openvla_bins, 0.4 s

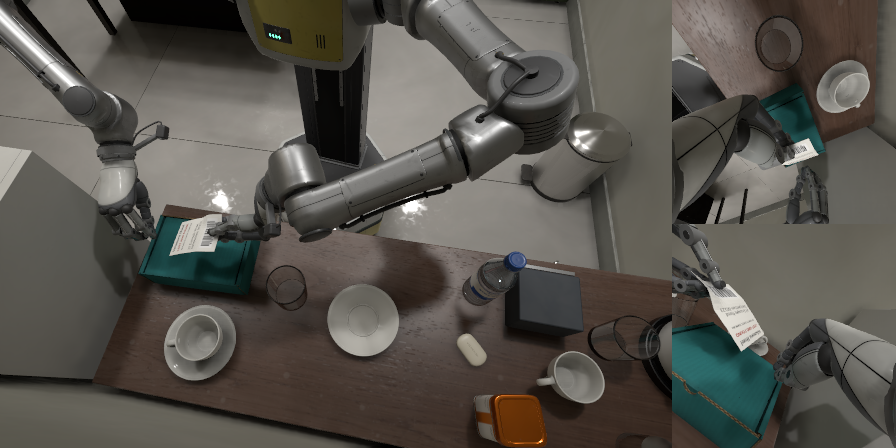R -385 15 750, 13 74 66, 2 66 -75, 0, tips 18 46 134, 25 57 135, 6 54 135, -11 55 131. L -222 17 691, -95 19 23, -29 -38 -88, 0, tips 17 -42 134, 24 -53 135, 7 -56 135, -12 -52 132. Base. Camera 801, -3 -42 -91

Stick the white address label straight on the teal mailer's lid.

128 128 128 128 128 128 0 128 128 128 128 128 128 128 128 128 128 128 128 102 137 156 128 137 125 0 127 128 128 128 128 128 128 128 128 128 128 128 128 128 128
